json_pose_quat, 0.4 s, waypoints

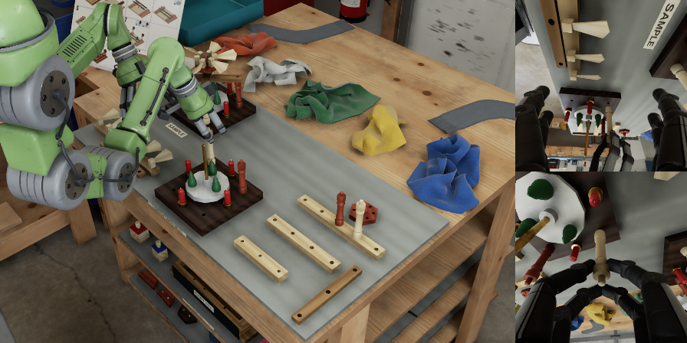R 549 -33 1006, 35 -13 -93, 34 94 0, 10, tips 18 -12 145, 18 13 145, -18 6 143, -18 -4 143. L 492 141 1008, 4 -50 -87, 100 9 0, 126, tips 18 74 147, 18 -74 147, -18 -74 147, -18 74 147. Base. Camera -177 -999 1885, 51 57 -64, 73 -68 -2
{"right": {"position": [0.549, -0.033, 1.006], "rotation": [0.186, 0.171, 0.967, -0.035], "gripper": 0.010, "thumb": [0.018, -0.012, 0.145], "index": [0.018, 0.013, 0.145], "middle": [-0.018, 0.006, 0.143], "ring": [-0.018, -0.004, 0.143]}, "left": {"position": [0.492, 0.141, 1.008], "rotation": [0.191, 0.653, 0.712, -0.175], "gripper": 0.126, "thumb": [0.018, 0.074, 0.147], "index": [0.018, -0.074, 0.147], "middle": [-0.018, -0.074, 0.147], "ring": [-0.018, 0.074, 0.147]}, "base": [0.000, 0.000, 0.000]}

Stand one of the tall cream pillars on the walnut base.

{"right": {"position": [0.546, -0.036, 1.000], "rotation": [0.192, 0.174, 0.966, -0.023], "gripper": 0.000, "thumb": [0.018, 0.010, 0.133], "index": [0.018, -0.021, 0.125], "middle": [-0.018, -0.021, 0.126], "ring": [-0.018, 0.023, 0.125]}, "left": {"rotation": [0.192, 0.653, 0.712, -0.174]}}
